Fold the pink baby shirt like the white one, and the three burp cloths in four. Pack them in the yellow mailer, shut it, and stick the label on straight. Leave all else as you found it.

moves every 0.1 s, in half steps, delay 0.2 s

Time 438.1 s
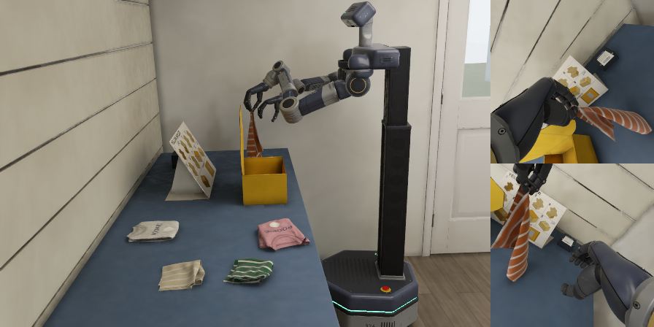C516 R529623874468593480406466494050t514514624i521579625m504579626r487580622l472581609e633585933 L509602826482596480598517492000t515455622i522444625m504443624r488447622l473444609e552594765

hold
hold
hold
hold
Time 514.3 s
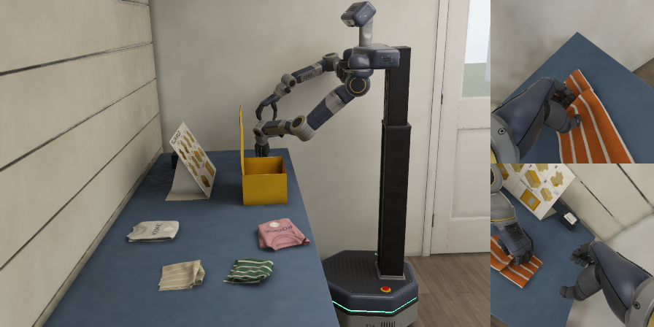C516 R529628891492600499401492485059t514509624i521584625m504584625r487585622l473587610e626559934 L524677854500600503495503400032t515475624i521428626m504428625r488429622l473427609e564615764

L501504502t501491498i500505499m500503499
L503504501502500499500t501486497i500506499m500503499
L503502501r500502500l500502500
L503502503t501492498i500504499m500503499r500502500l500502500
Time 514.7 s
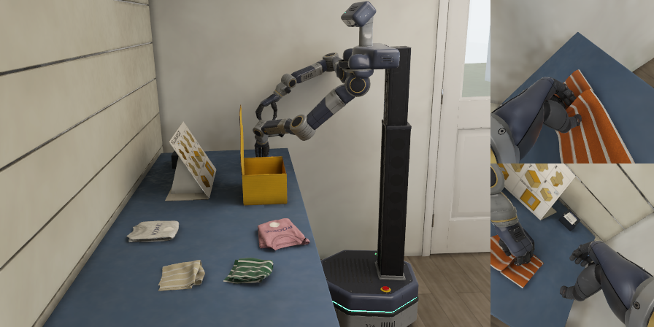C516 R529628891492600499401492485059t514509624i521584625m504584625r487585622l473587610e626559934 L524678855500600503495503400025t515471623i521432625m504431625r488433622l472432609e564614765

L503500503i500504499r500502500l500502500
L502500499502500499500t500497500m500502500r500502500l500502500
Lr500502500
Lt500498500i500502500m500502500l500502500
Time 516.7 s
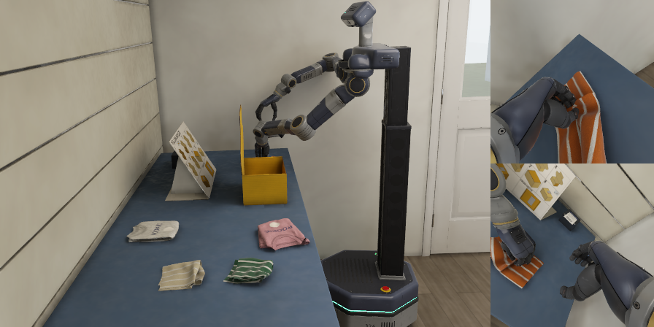C516 R529628891492600499401492485059t514509624i521584625m504584625r487585622l473587610e626559934 L524678857501600506495506400004t516459622i521441624m504439624r488442622l472440609e564615766

Li499504499r500502500
L501500497
Lm500502500
hold
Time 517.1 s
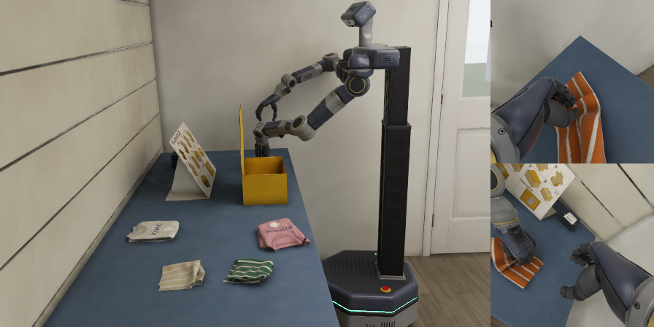C516 R529628891492600499401492485059t514509624i521584625m504584625r487585622l473587610e626559934 L524678857500600508495508400003t516459622i520442625m504441624r488444622l472442609e565615766

Li500504499l500501500
Lt501493498i500505499m500501500r500501500
L501498497
Lm500502500r500502500
L501496497t501492497i500505498l500501500
L501494497
L501490497i500506498
L502484499
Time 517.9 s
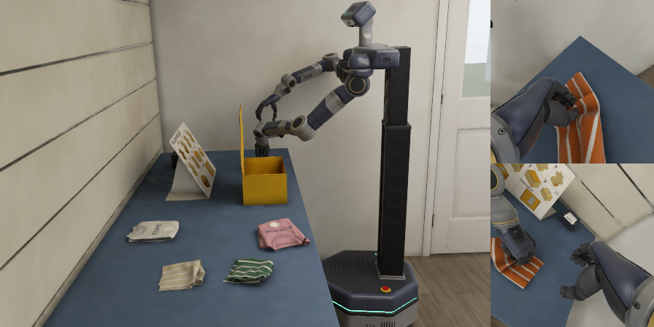C516 R529628892492600499401492485059t514509624i521584625m504584625r487585622l473587610e626559934 L524677857500600508495508400002t516459623i521442625m504443625r487445622l472443609e565615766

L503480501
L503480501
L501480502
L501474504502500499500
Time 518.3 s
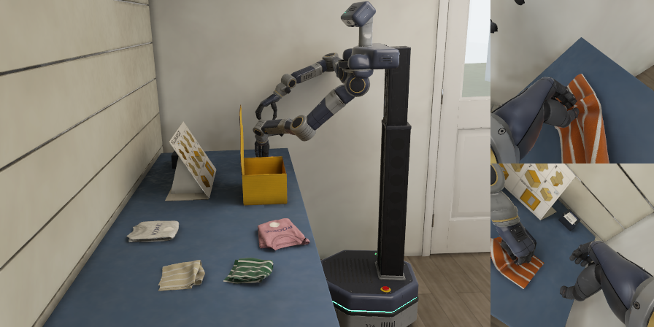C516 R529628891492600499401492485059t514509624i521584625m504584625r487585622l473587610e626559934 L524674858500600508495508400002t516459623i521442625m504443625r487445622l472444609e564615765

L503466508504500499500
L503462508504500501500
L503462508504500501500
L501464510504500501500
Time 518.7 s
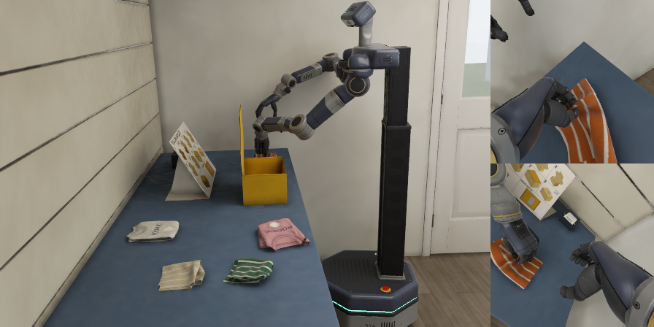C516 R529628892492600499401492485059t514509624i521584625m504584625r487585622l473587610e626559934 L524669859501600509495509401002t516459623i521442625m504443625r487445622l472444609e563614765

L502466512504500499500e489486504
L503466514504500499500e489484504
L501466515504500501500
L501468516504500501500
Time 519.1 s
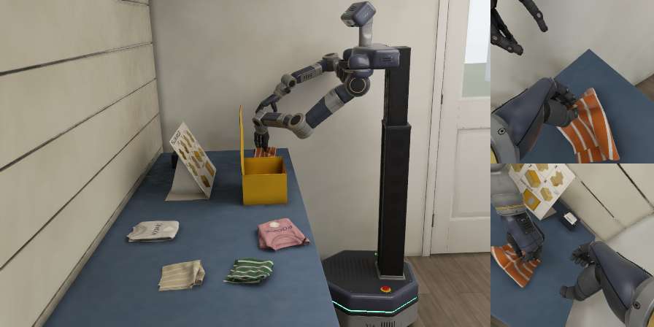C516 R529628891492600499401492485059t514509624i521584625m504584625r487585622l473587610e626559934 L524661862501599512495512401002t516459623i521442625m504443625r487445622l472444609e561611765

L502468518504500501500
L503470520506500500500
L503474522
L502484512
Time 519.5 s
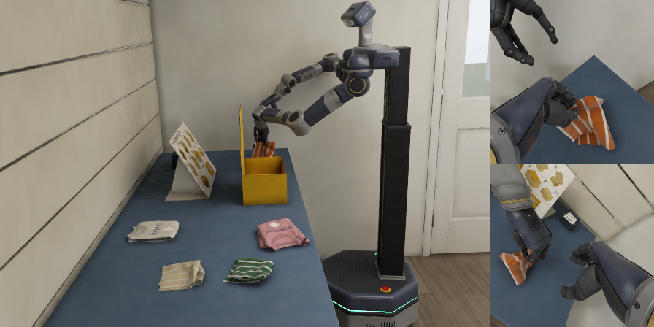C516 R529628892492600499401492485059t514509624i521584625m504584625r487585622l473587610e626559934 L524654866501599516495516401002t516459623i521442625m504443625r487445622l472444609e560609767

L503492503502500499500
hold
hold
hold
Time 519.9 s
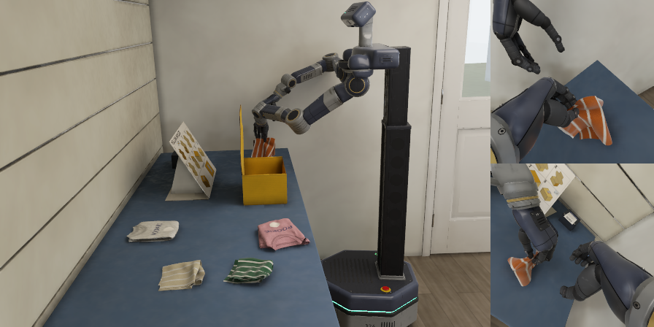C516 R529628892492600499401492485059t514509624i521584625m504584625r487585622l473587610e626559934 L524651869501598517495517402002t516459623i521442625m504443625r487445622l472444609e559608768

hold
hold
hold
hold
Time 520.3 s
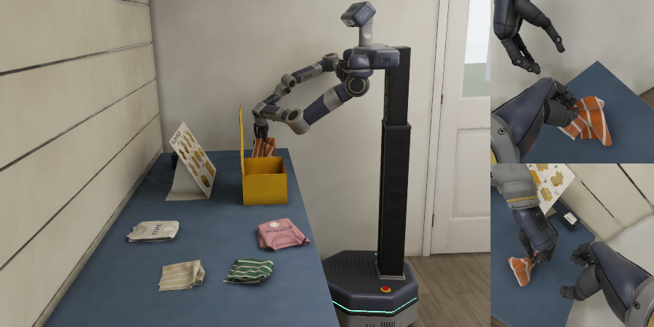C516 R529628891492600499401492485059t514509624i521584625m504584625r487585622l473587610e626559934 L524651869501598518496518402002t516459623i521442625m504443625r487445622l472444609e559608768

hold
hold
hold
L501498497
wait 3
R516500499506490506500
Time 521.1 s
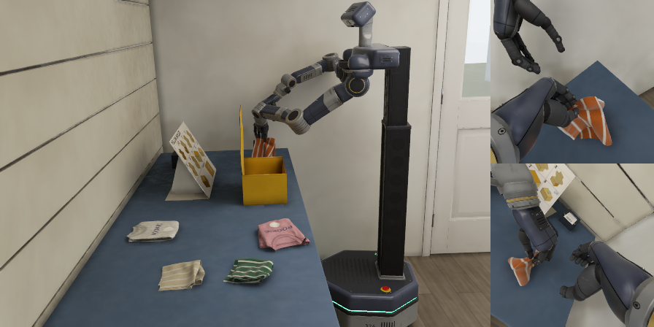C516 R529628892492600499401492485059t514509624i521584625m504584625r487585622l473587610e626559934 L524651869501598517496518402002t516459623i521442625m504443625r487445622l472444609e559608768

R529504498513480513500
R535506498516476516500
R537506496516478516500
R534506495516478516500
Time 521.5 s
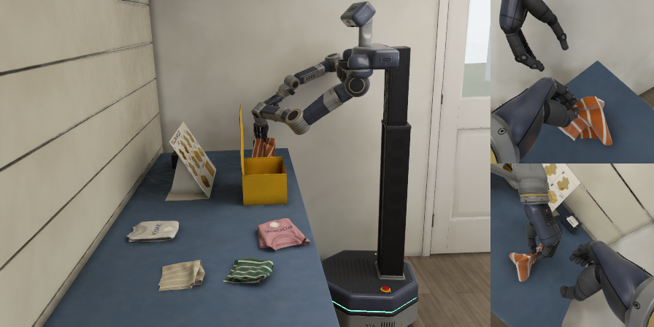C516 R534629892484599505405486473059t515509624i521584625m504584625r487585622l473587610e632560934 L524651869501598518496518402002t516459623i521442625m504443625r487445622l472444609e559608768

R533508493515478514500
R533510493515476514500
R535510492515476514500
R534510488513478514500
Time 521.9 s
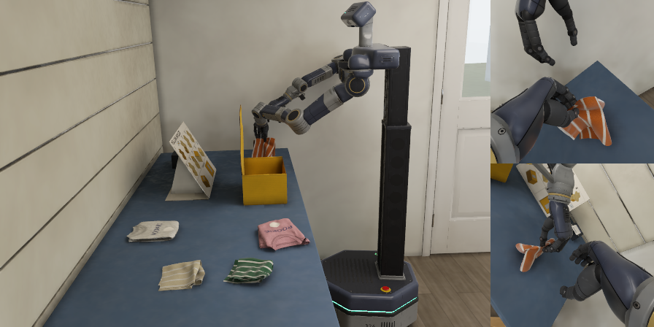C516 R539631891473596512412480457059t515509624i521584625m504584625r487585622l473587610e639562935 L524651869501598517496518402002t516459623i521442625m504443625r487445622l472444609e559608768

R531512487513478514500
R531514485515478514500
R528514484515478514500
R525514481516476516500
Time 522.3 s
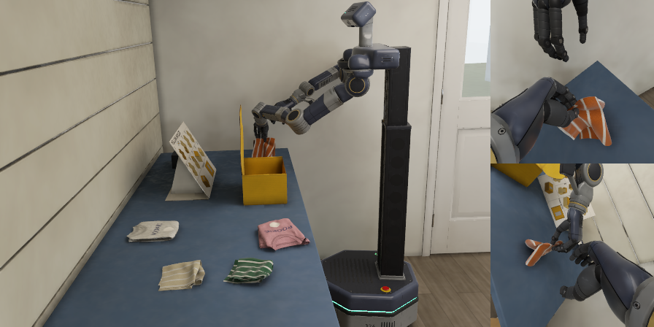C516 R547634889459589517425477439059t515509624i521584625m504584625r487585622l473587610e650565934 L524651869501598518496518402002t516459623i521442625m504443625r487445622l472444609e559608768

R524514479516476516500
R522516478513478514500
R519516476513478514500
R516516473515478514500
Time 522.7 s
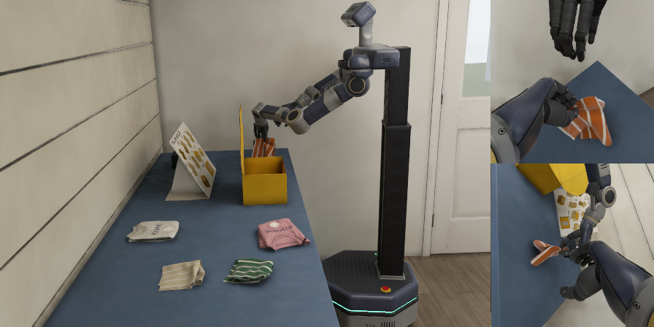C516 R551637885445582518439477424059t515509624i521584625m504584625r487585622l473587610e655569933 L524651869501598518496518402002t516459623i521442625m504443625r487445622l472444609e559608768

R512518473515478514500
R509518471515476514500
R505516473515478514500
R501516472515478514500
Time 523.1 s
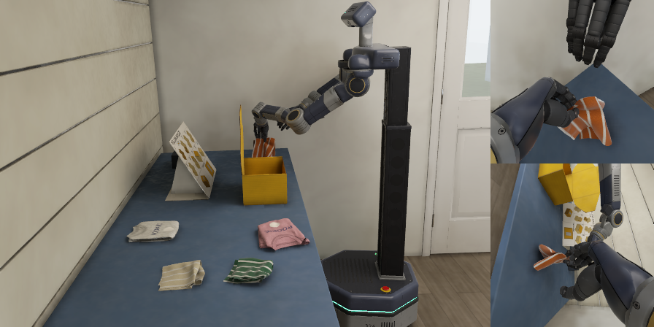C516 R553640880434573517456481412059t515509624i521584625m504584625r487585622l473587610e657574932 L524651869501598517496518402002t516459623i521442625m504443625r487445622l472444609e559608768

R498516471515478514500
R497516472515476514500
R495514472513476514500
R493514473513478514500
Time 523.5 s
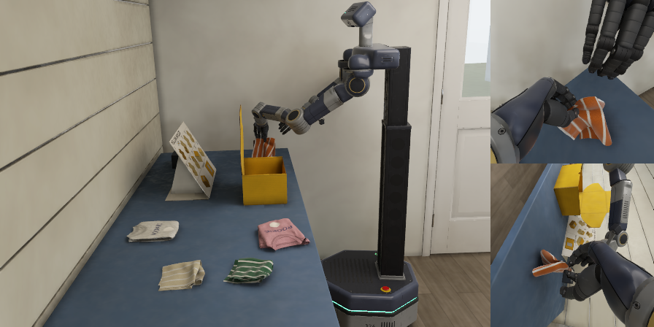C516 R552644874424563513474488404059t515509624i521584625m504584625r487585622l473587610e654578932 L524651869501598517496518402002t516459623i521442625m504443625r487445622l472444609e559608768

R489512474516478516500
R488512477516478516500
R487510479513478513500
R491506486509486508500
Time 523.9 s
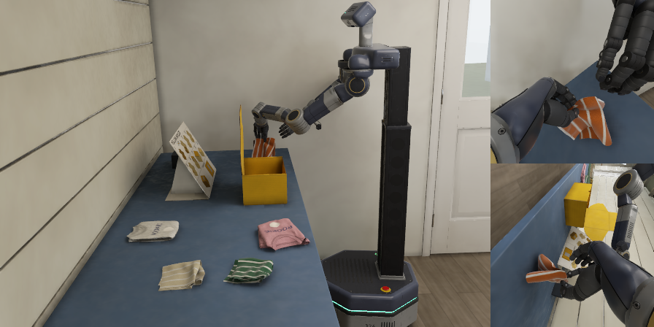C516 R549647868415553505491497400059t515509624i521584625m504584625r487585622l473587610e648582933 L524651869501598517496518402002t516459623i521442625m504443625r487445622l472444609e559608768

hold
hold
hold
R491504499t500501500i500499500m500499500r500498500l500499500
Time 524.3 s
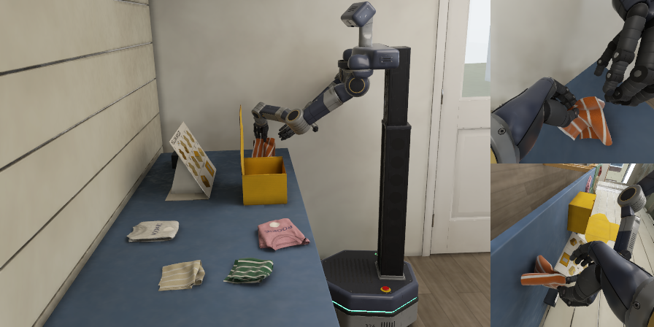C516 R548647867413550502498500400059t515509624i521584625m504584625r487585622l473587610e645582933 L524651869501598517496518402002t516459623i521442625m504443625r487445622l472444609e559608768

R478512499i499500500m500500501r500497500l500497500
R472516499t501506500i500498500m500499500
R472516499t500503500i500497500m500497500r500498500
R472514499t500504500i500498500m500498500l500499500
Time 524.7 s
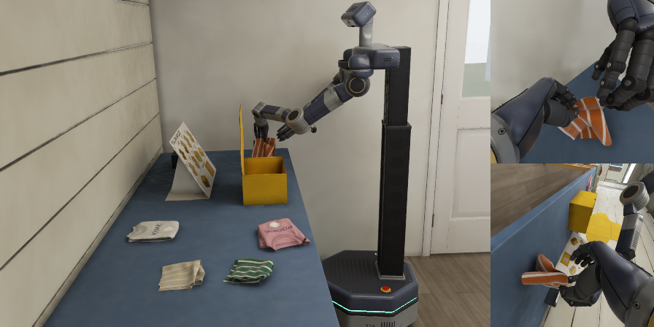C516 R544650867414550502498500400057t515511624i521583625m504584626r487583622l473584610e641584933 L524651869501598517496518402002t516459623i521442625m504443625r487445622l472444609e559608768

R474514498t500501500i500497500m500497500r500498500l500499500
R474514498t500503500m500499500l500498500
R477514500t501508500i500496500m500498500
R485508499t500499500i500499500r500499500
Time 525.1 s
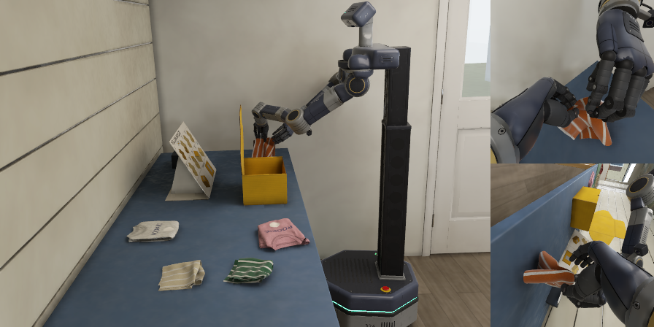C516 R537653867414550502498500400051t515514624i521580625m504580625r487581622l473583610e635587932 L524651869501598517496518402002t516459623i521442625m504443625r487445622l472444609e559608768

Rt500498500
Ri500501500
Rt500499500i500499500r500497500l500498500
Rt500505500i500497500m500499500
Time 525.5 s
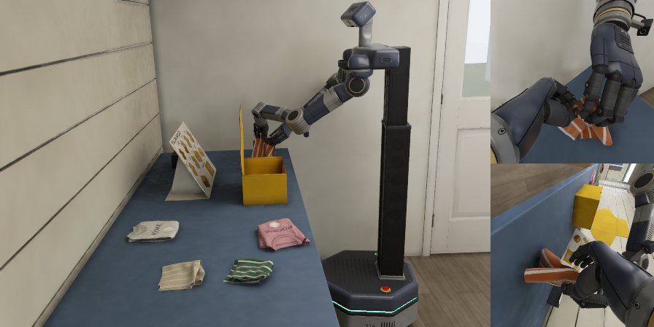C516 R535655867414550502498500400049t515515624i521579625m504579625r487580622l473582610e633588932 L524651869501598517496518402002t516459623i521442625m504443625r487445622l472444609e559608768

Rt500502500i500498500m500497500l500499500
Rt500505500i500498500m500498500l500499500
Rt500502500i500497500m500497500r500497500
Rt500502500i500498500m500499500l500496500
